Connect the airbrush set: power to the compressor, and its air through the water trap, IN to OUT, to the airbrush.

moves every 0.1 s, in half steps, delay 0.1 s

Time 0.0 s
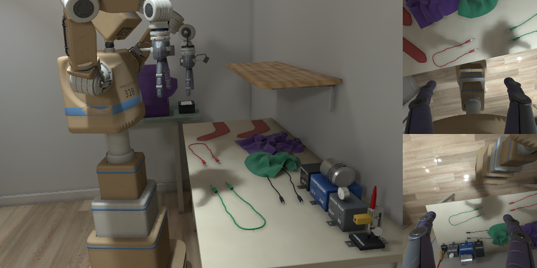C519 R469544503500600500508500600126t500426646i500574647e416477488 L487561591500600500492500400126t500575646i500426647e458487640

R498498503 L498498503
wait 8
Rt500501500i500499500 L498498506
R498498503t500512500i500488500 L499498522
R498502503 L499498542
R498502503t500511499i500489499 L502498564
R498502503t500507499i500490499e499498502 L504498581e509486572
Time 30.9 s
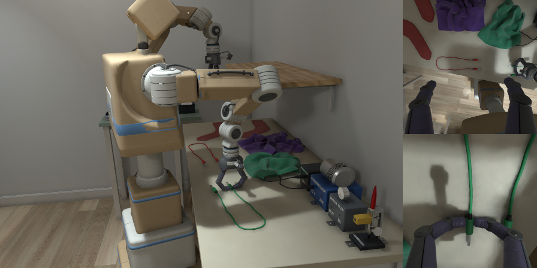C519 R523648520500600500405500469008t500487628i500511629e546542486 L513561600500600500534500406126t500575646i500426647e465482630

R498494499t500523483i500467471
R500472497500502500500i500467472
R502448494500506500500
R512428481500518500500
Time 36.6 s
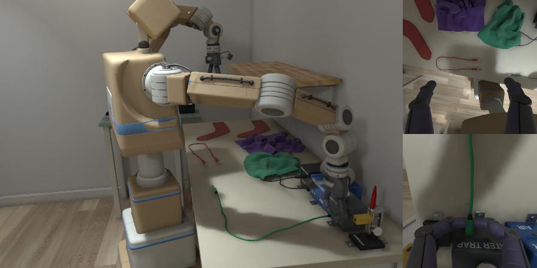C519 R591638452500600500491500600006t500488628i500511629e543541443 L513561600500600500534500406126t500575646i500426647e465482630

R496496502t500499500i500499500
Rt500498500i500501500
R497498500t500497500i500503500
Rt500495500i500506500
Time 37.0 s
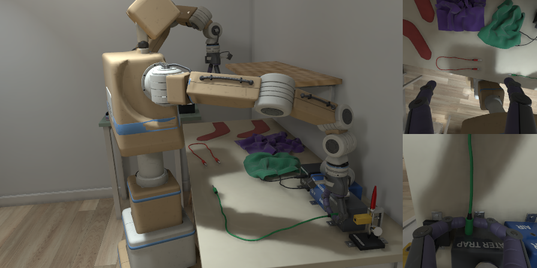C519 R591638452500600500491500600012t500485629i500513630e543542444 L513561600500600500534500406126t500575646i500426647e465482630

R496494499t500495500i500506500
R490474500t500496501i500505501
R479454504500498500500t500499501i500502501
R457448520500486500500
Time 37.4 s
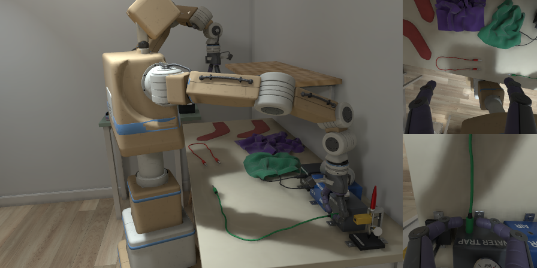C519 R590634453500600500490500600022t500480630i500518630e542539441 L513561600500600500534500406126t500575646i500426647e466482630

R434452538500472500500t500498500i500503500
R415470556500458500500t500498500
R404486570502450501500i500502500
R401496578500446503500
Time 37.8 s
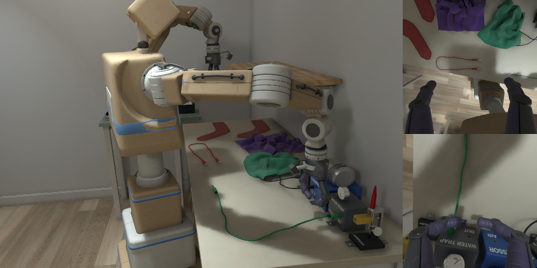C519 R574627463501600500463500593026t500479630i500521630e537534432 L513561600500600500534500406126t500575646i500426647e466482630

R401498578500444503500
R399498577500442503500e512494524
R399498577500444503500
R399498577500444503500
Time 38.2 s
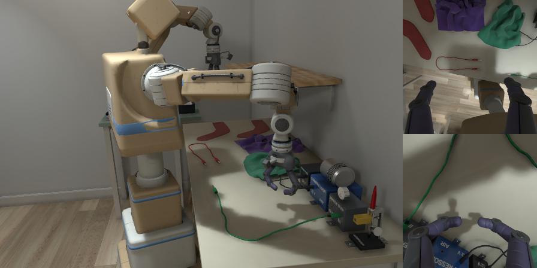C519 R553627480500600500429501570026t500478630i500521630e539533435 L513561600500600500534500406126t500575646i500426647e466482630

R398498578502444501500
R397498580502442501500
R398498578500444503500
R398498578499444502500e527500623
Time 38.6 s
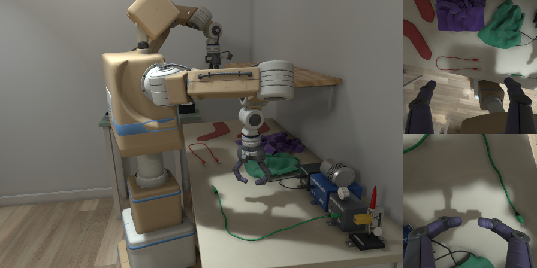C519 R532627496500600500407500536026t500478630i500521630e546534452 L513561600500600500534500406126t500575646i500426647e466482630

R399500577500444500500
R409506571502446501500
R417516563500450503500e494512621
R434528548500460503500e486510602
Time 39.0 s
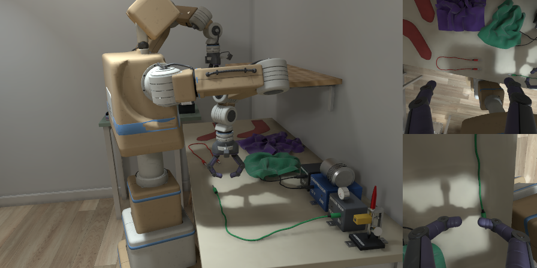C519 R513629511500600499400500496026t500478630i500521630e547535481 L513561600500600500534500406126t500575646i500426647e466482630

R457536530500472500500
R476532515500484500500
R491522506
R497512500502498501500
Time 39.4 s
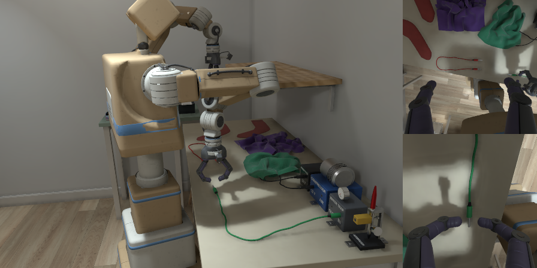C519 R507636516500600499402500483026t500478630i500521630e545540491 L513561600500600500534500406126t500575646i500426647e465482630

hold
R500500497
hold
hold
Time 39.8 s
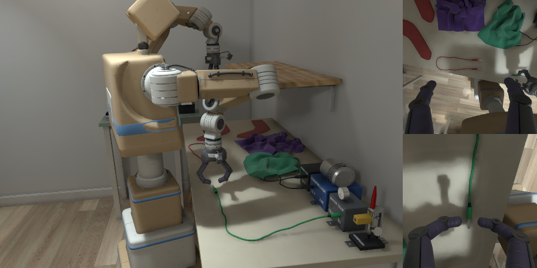C519 R507637516500600500402499482026t500478630i500521630e545541490 L513561600500600500534500406126t500575646i500426647e465482630

hold
hold
hold
R500498497
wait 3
